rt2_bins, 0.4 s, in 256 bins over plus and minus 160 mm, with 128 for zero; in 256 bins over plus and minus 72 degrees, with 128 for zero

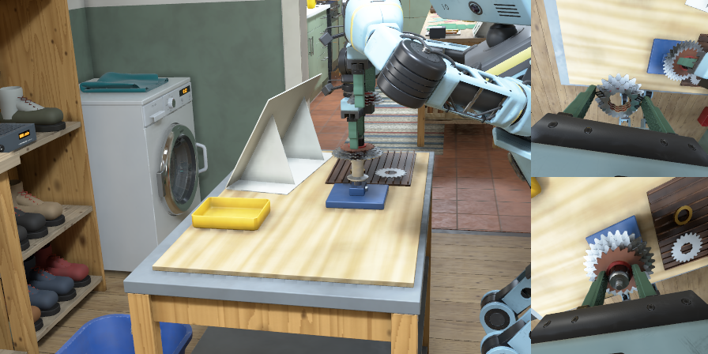R 473 -19 171, -1 0 -100, -16 -99 0, 44. L 424 196 331, 0 -1 -100, -14 -99 1, 80. Base. Camera 232 1712 640, 26 -92 -30, -96 -26 -5

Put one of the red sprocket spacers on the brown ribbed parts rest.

0 128 127 155 128 128 128 177 128 128 128 128 128 128 92 128 128 128
